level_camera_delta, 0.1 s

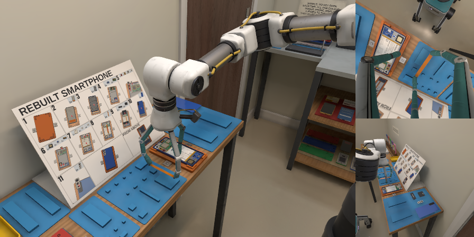R -23 561 627, 4 100 5, -58 6 -81, 97, tips 0 -52 199, 49 28 199, -49 28 200. Base. Camera 612, 1 54 84, 100 -1 0

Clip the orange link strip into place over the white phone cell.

R527497556502499498485t500500500i481495499m519497498 B500500500
